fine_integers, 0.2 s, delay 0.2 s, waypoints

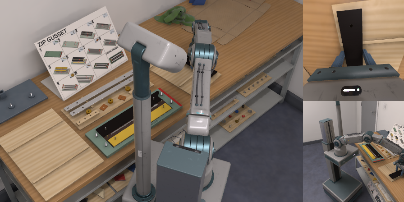R 735 163 33, 1 -1 -100, -92 39 -1, 58. Base. Camera -816 -141 1379, 65 23 -72, 34 -94 0
73478,16343,3253,-17374,26146,-174,5774,0,0,0

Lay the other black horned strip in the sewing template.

70906,17097,7588,-17184,26189,-128,5181,-7,5,8
